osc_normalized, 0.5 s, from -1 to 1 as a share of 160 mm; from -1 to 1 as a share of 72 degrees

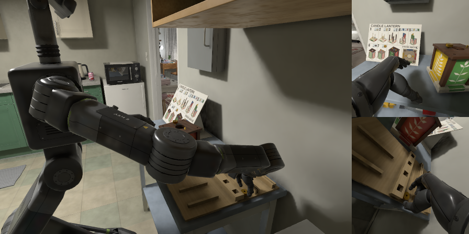R 559 -362 36, 17 -3 -98, 15 99 0, 23, tips 15 20 124, 15 73 126, 6 44 74, -10 40 66, -21 39 60. L 339 154 111, 46 -52 -71, -88 -39 -29, 96, tips 15 12 123, 21 -106 124, 4 -106 125, -13 -107 122, -28 -104 102. Base. Camera 94 -794 540, 38 86 -35, 91 -42 -2

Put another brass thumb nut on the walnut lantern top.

[0.005, -0.001, -0.052, 0.000, 0.000, 0.000, 0.55, 0.000, 0.019, 0.000, 0.000, -0.022, 0.005, 0.000, 0.000, 0.000, 0.000, 0.000, 0.000, 0.000, 0.000, 0.000, 0.000, 0.000, 0.000, 0.000, 0.000, 0.000, -1.00, 0.000, 0.000, 0.000, 0.000, 0.000, 0.000, 0.000, 0.000, 0.000, 0.000, 0.000, 0.000, 0.000, 0.000, 0.000, 0.000, 0.000, 0.000]
